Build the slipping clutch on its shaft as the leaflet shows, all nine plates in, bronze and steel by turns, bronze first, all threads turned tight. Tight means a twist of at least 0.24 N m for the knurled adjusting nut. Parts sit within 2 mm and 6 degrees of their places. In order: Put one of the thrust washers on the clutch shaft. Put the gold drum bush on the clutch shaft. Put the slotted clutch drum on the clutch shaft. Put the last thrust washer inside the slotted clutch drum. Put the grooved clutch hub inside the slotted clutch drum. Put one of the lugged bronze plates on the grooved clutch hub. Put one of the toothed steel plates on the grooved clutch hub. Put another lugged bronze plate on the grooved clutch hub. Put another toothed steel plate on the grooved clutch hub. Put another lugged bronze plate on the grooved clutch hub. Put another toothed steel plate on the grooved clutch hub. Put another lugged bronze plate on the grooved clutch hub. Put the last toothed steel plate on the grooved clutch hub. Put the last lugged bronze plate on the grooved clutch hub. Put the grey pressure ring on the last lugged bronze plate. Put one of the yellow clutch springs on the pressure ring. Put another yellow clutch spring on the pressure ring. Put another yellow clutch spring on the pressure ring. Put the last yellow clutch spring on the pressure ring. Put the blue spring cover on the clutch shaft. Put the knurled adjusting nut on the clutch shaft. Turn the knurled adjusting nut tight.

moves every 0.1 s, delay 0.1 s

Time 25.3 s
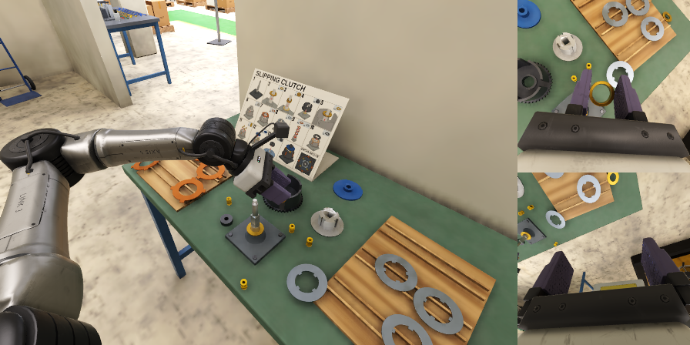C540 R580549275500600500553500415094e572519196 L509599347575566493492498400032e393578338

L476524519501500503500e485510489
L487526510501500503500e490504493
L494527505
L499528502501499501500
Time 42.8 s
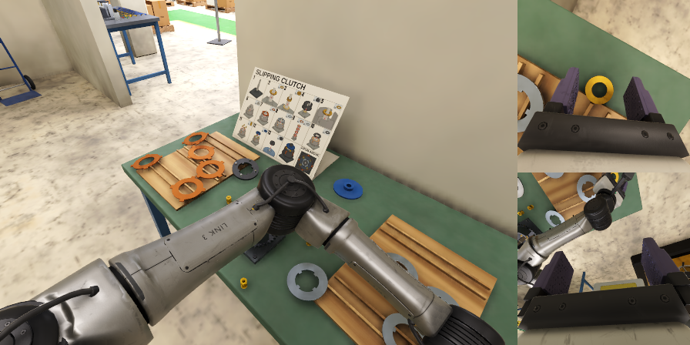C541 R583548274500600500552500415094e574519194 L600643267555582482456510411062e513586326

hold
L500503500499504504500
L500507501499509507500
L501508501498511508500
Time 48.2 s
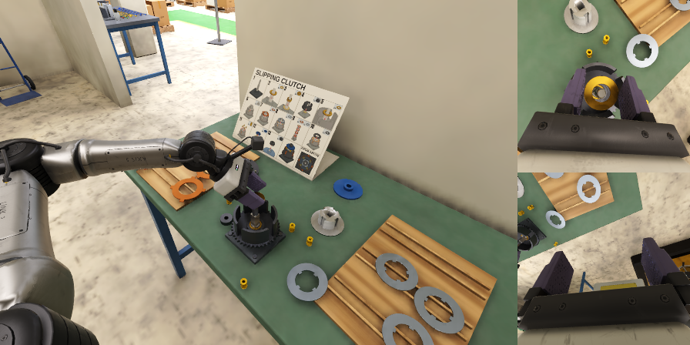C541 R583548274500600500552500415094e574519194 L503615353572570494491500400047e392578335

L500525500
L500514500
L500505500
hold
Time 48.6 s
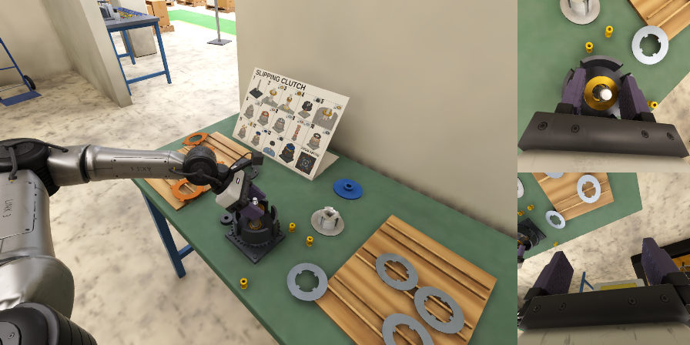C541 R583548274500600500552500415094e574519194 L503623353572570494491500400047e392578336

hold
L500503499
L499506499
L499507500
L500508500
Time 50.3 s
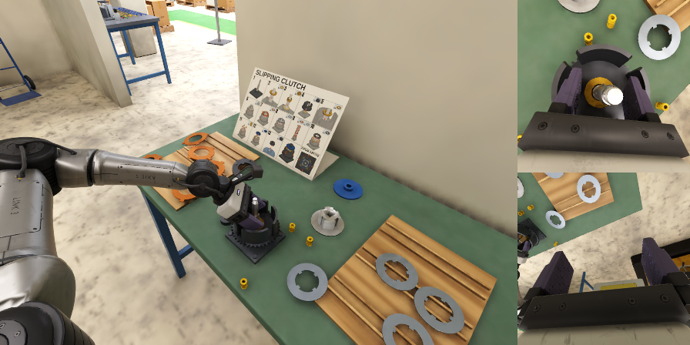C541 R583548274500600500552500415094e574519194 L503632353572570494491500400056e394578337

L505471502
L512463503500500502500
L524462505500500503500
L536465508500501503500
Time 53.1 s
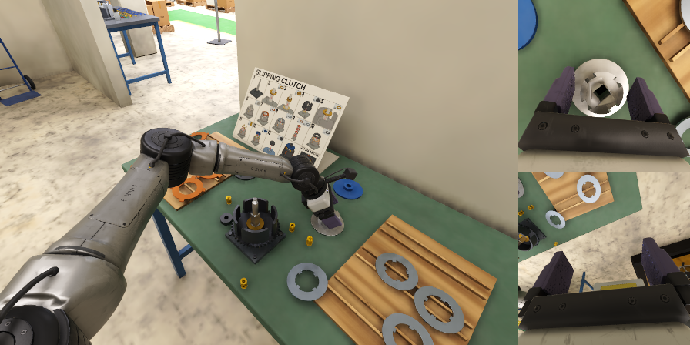C541 R583548274500600500552500415094e574519194 L557645366559581493489500401072e453583353

hold
L500500500500500500500
hold
hold
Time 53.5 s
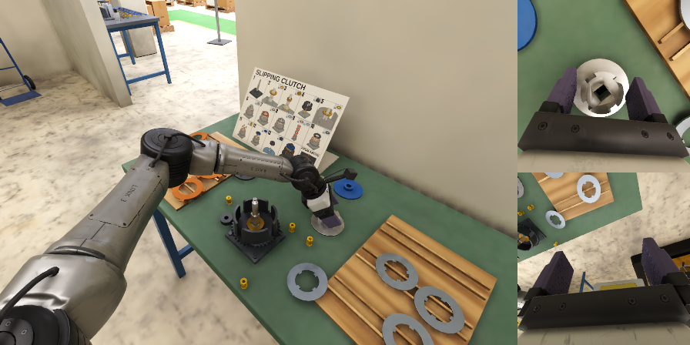C541 R583548274500600500552500415094e574519194 L557645366558581493488500401063e454584353

hold
L500498500
L500491500
L499482500
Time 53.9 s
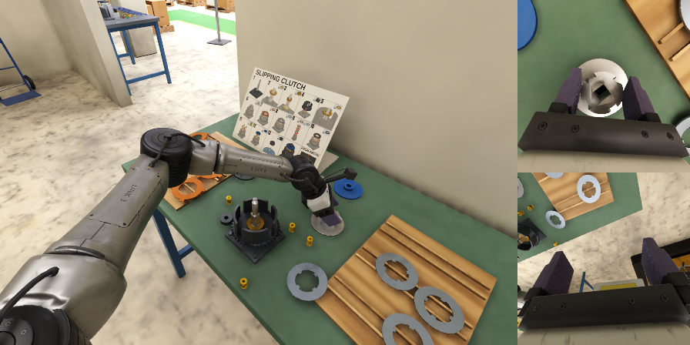C541 R583548274500600500552500415094e574519194 L557645366558581493488500401056e453583353

L497468500500499500500
L492458500500498500500
L483453498
L475455496500498499500
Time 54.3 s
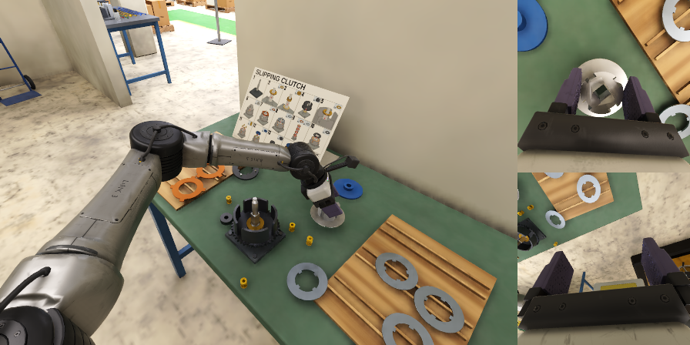C541 R581546278500600500551500414094e571517199 L553630370558581494489500401056e448577359

L468459494
L464461493500498500500
L461465492500498500500
L458468491500498499500
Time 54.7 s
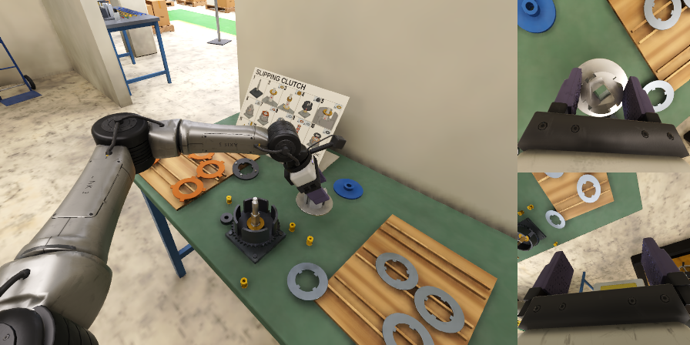C541 R581546278500600500551500414094e571517199 L539614367558581495492500400056e434572358

L456471491500498499500
L455473491500498500500
L455476491
L455479490500498500500
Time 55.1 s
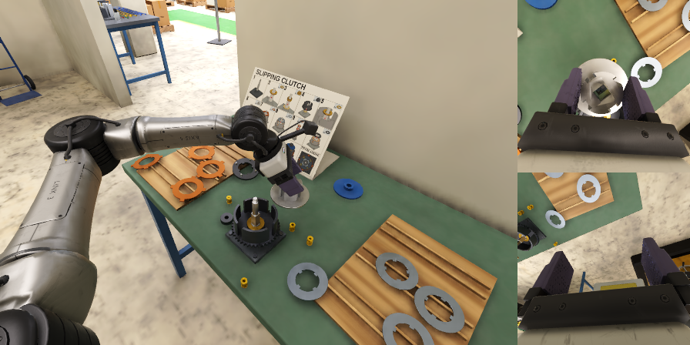C541 R581546278500600500551500414094e571517199 L521604363558581497495500400056e416572355

L458485491
L464490492500498499500
L474497495
L483502497500499500500
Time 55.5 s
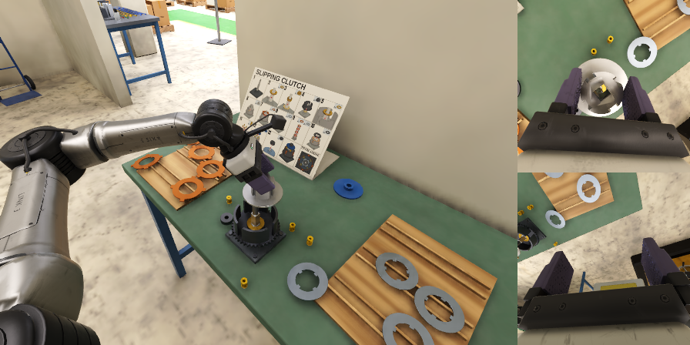C541 R581547278500600500551500414094e571517199 L505599359559581499498500400056e399574348

L492503499500499500500
hold
hold
hold
hold
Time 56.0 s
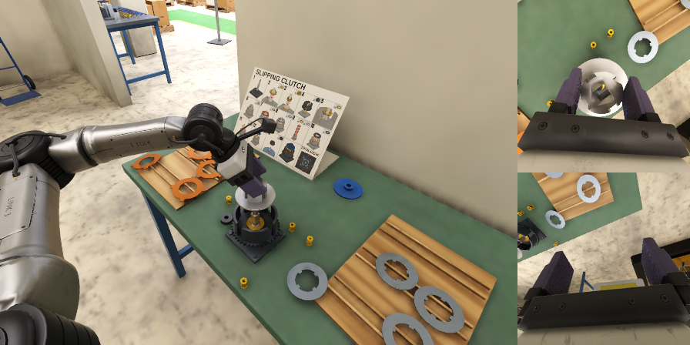C541 R581546278500600500551500414094e571517199 L502601358559581499499500400056e395575345

hold
L500497501
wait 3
L499505501
L499512501500500501500
L499511501
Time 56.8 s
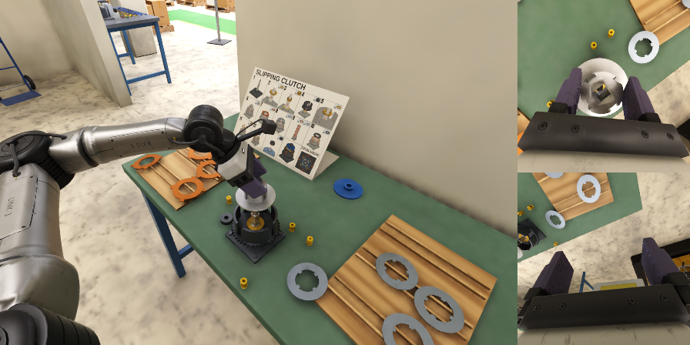C541 R581547278500600500551500414094e571517199 L502603359558581499499500400056e395575345

L499505501
L499502501
L499503501
L499504500
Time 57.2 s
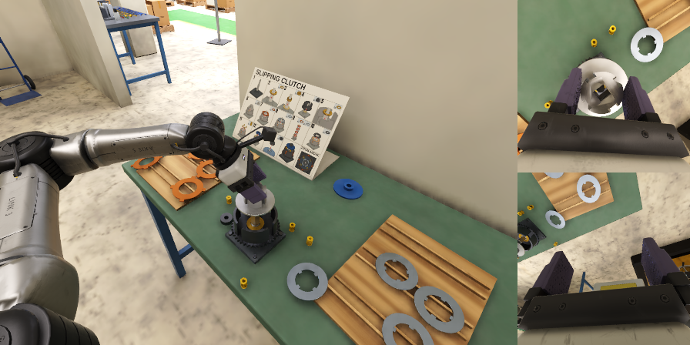C541 R581546278500600500551500414094e571517199 L502606359558581499499500400056e395575345

L500503500
L500500501
L500498501
hold
hold
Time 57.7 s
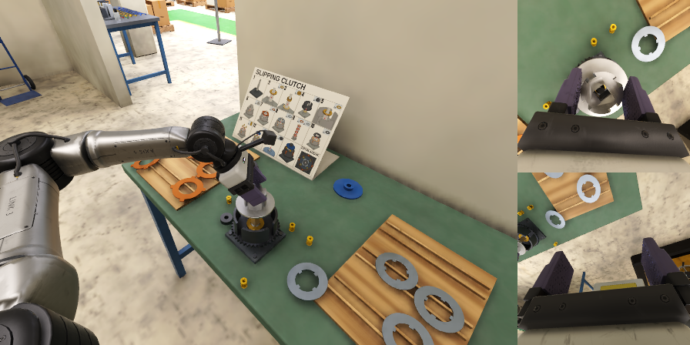C541 R581546278500600500551500414094e571517199 L502608359558581499499500400056e395575345

Re500500499 L499505501e500504500
L499513501
L500518501
L499518500
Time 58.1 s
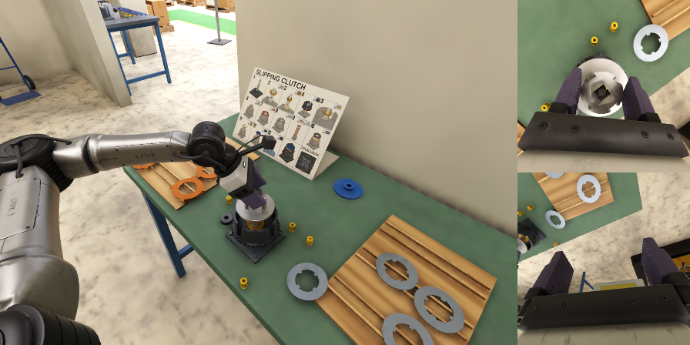C541 R581547278500600500551500414094e571517199 L502612359558581499499500400056e394576345

L499512501
L499506501
L500503501
L500503500
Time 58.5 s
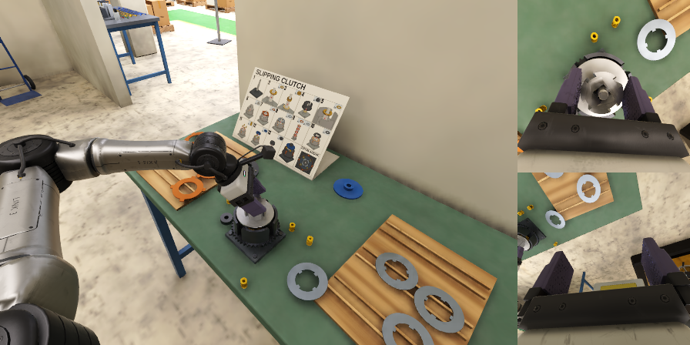C541 R581547278500600500551500414094e571517199 L502618359558581499499500400056e394576345

L500502501
L499501501
hold
hold
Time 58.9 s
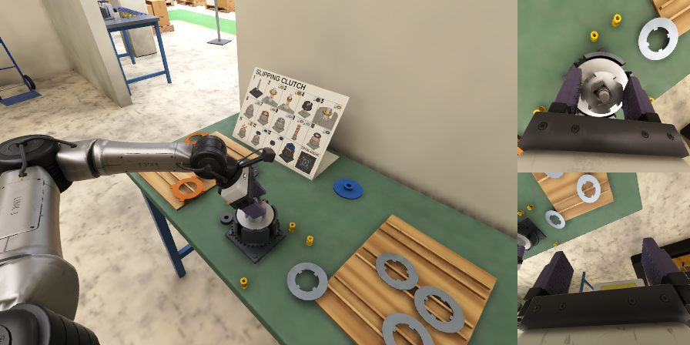C541 R581547278500600500551500414094e571517199 L501619359558581499499500400056e394576345

hold
L500505501
L500513501
L500517500
L500517500500500500510
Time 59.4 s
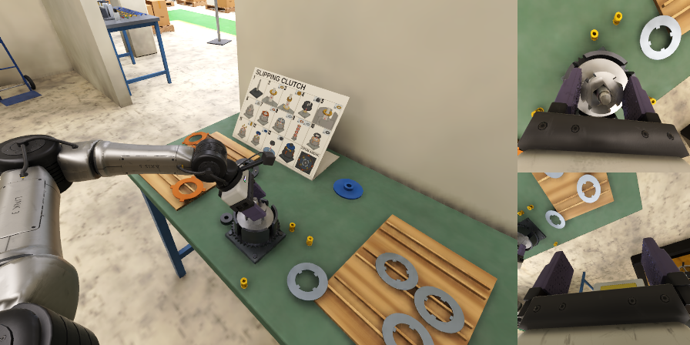C541 R581547278500600500551500414094e571517199 L502624359558581499499500400056e395576345

L500510501500500500506
hold
hold
hold
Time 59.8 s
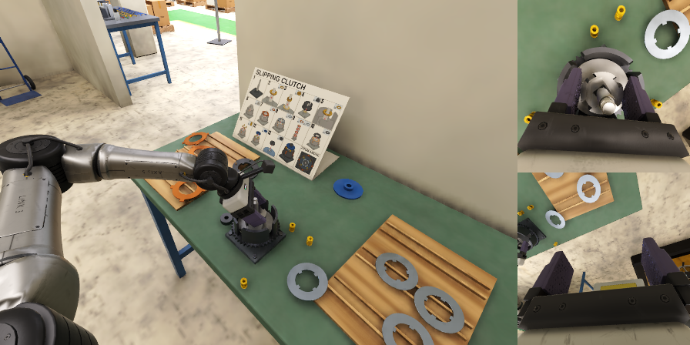C541 R581547278500600500551500414094e571517199 L502627359558581499499500400056e395576345

hold
hold
L500495500
L500487500
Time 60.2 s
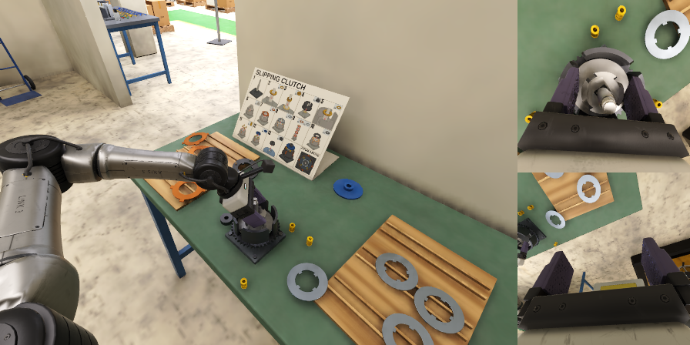C541 R583548274500600500552500415094e574519194 L503629354558581500500500400062e397578339

L500478500
L500471500
L500468500
L499471501500500500479
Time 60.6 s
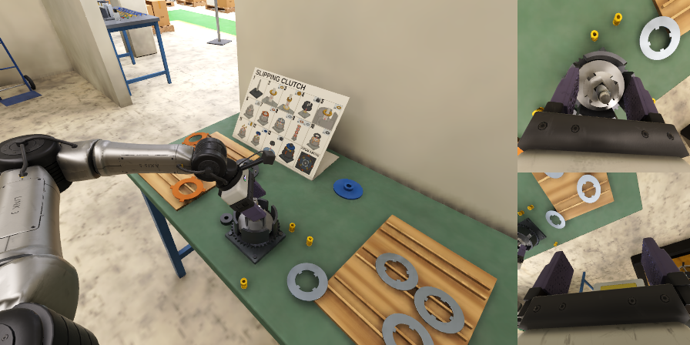C541 R583548274500600500552500415094e574519194 L504619354558581500500500400062e396578339

L495481503500501502500
L488493507500502504500
L478504512500502505500e490504492
L469511518500502506500e485507489
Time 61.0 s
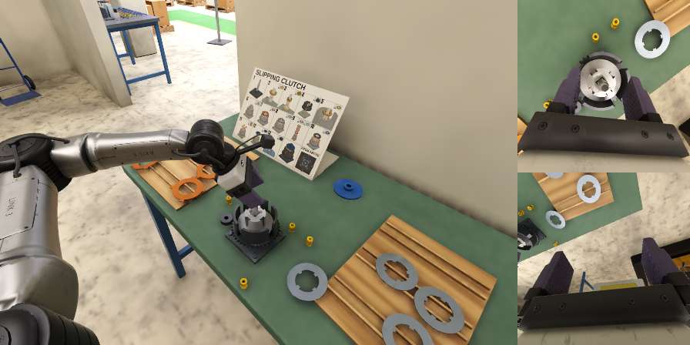C541 R583548274500600500552500415094e574519194 L501612355556583499498500400054e396578338

L461515522500502506500
L457517525500502507500
L455519526501502507500
L455519526501502507500
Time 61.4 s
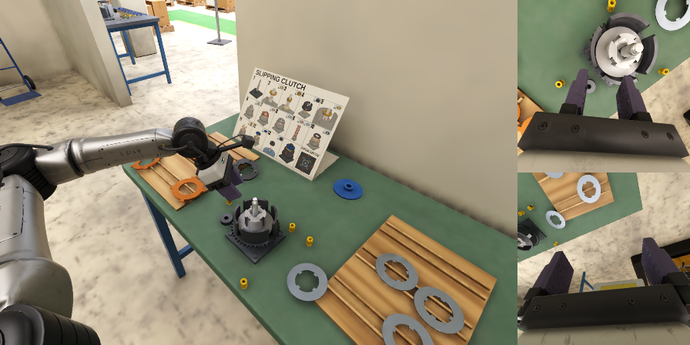C541 R583549274500600500552500415094e574519194 L486618364549587498496500400041e388580333

L454520526501502506500e487503488
L454521526500502507500e489503490
L455521526500502507500e493503493
L457522525501502507500e494502494
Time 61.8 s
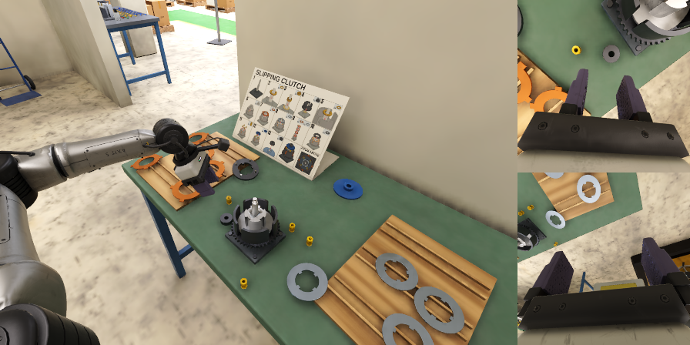C541 R583549274500600500552500414094e574520194 L465628376539592496492500400041e382581327

L459523524501503506500
L463524521501503507500
L471523516501502507500
L481521511501502506500
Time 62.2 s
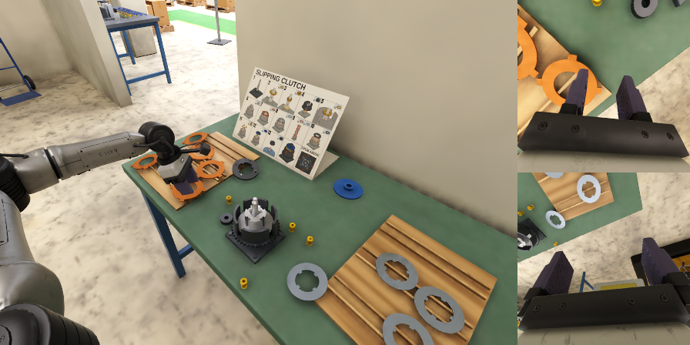C541 R583548274500600500552500415094e574519194 L448637385530595496488500401041e381581326

L491513506501501504500
L497504502
hold
hold
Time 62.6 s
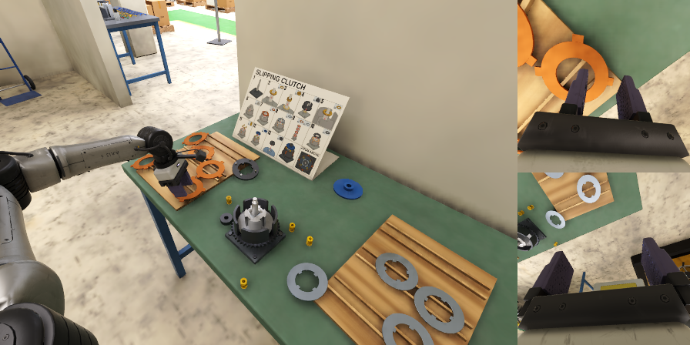C541 R583548274500600500552500415094e574519194 L444642387526597496487500401041e382580327

hold
hold
hold
L500500499
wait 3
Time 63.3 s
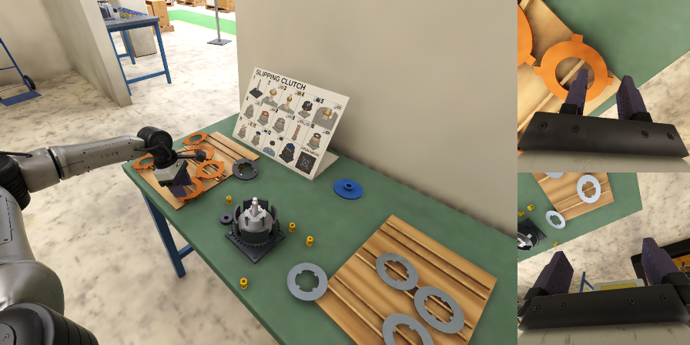C541 R583548274500600500552500415094e574519194 L444641387526597497487500401041e382580327

L501503499499500495500
L502507499499500490500
L502508498499500488500
L501508498499500489500e495509494
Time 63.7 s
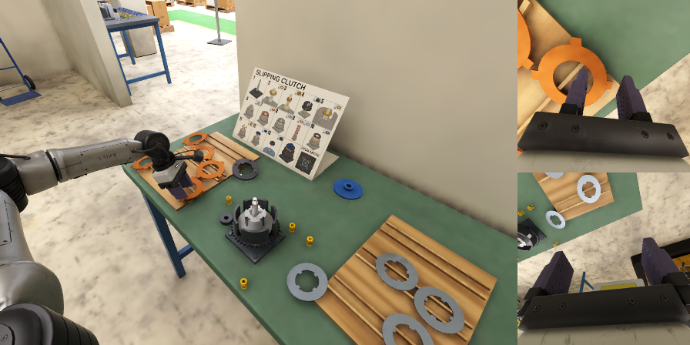C541 R583548274500600500552500415094e574519194 L445643386534594496487500401041e381581326

L501511499499500493500
L500514500
L500510500
L500504500
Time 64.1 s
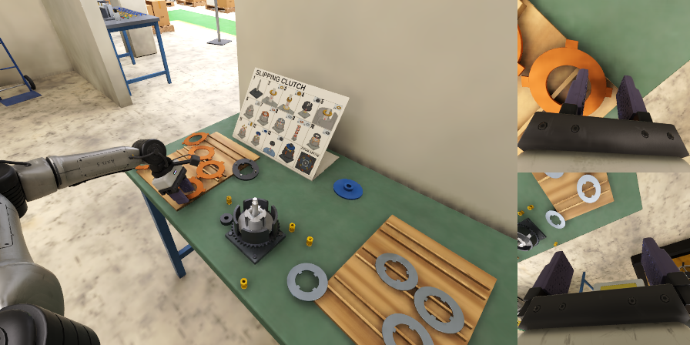C541 R583549274500600500552500415094e574519194 L445649386542591495487500401041e380584325

hold
L500500500500500500478
hold
hold
hold
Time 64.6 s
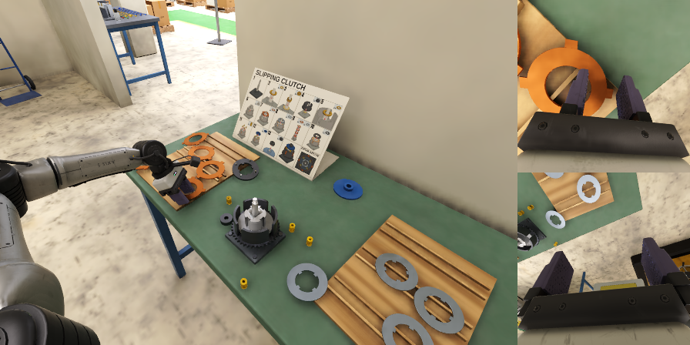C541 R583549274500600500552500415094e574519194 L445649386542591495487500401035e380584325

hold
hold
L500498500
L500491500
L501481499500502500500
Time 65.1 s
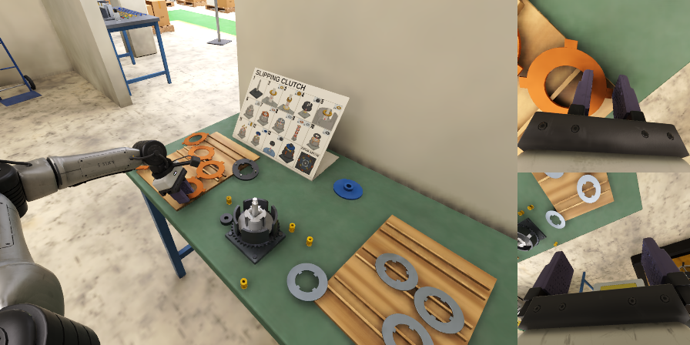C541 R583549274500600500552500415094e574519194 L445649386542591494487500401029e380584325

L505469495500506500500
L512462490500510500500e498499498
L521460483500512500500
L528462476500512500500
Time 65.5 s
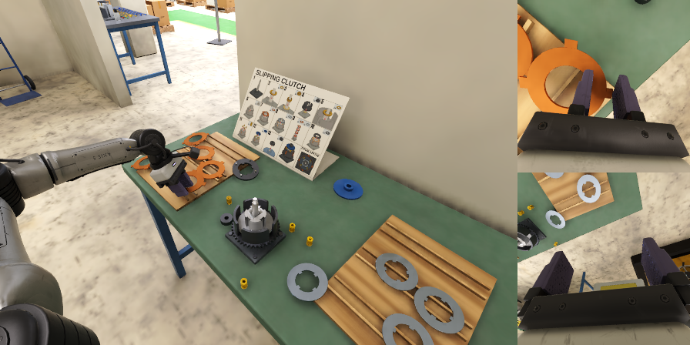C541 R583549274500600500552500415094e574520194 L447637384541591491479500402029e379583324

L533465472500511500500
L535469470500511499500e508499508
L537473468500512499500e510500510
L539476467500512500500e515498514
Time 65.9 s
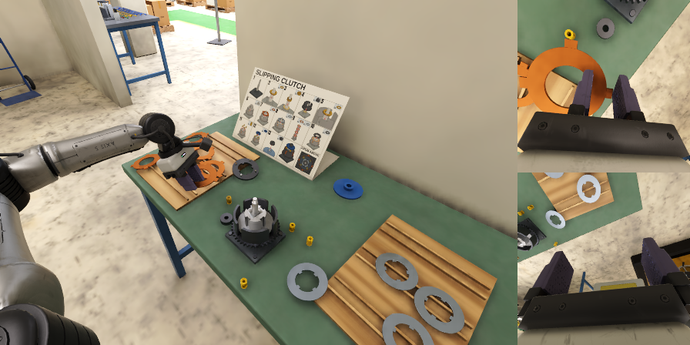C541 R583548274500600500552500415094e574519194 L460623373539591485464500407029e381581326

L539478467499512500500
L540480467499511500500
L540483466500511500500
L539486466500511499500
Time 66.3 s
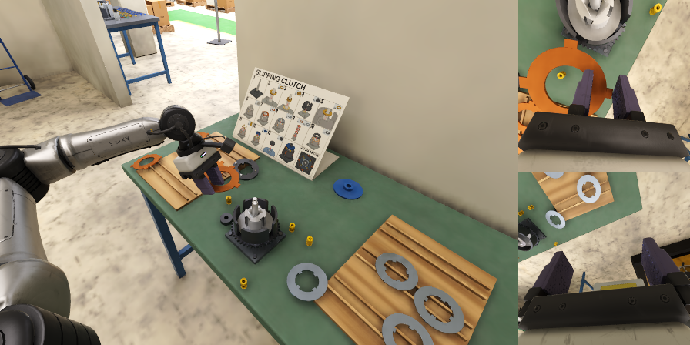C541 R583548274500600500552500415094e574519194 L479613357535591477447499415029e390579334

L536490468500512499500
L531495473500512500500
L522502481500510500500
L513510489500508499500
